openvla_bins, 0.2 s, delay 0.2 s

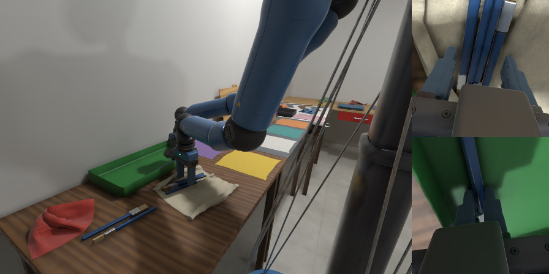R -143 104 1038, -19 90 40, -82 -37 44, 13. L -80 162 848, -4 95 32, 65 26 -71, 59. Base. Camera 456, 4 -95 -32

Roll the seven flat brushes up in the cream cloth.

128 128 128 128 128 128 66 128 131 129 128 128 128 151 128 128 128
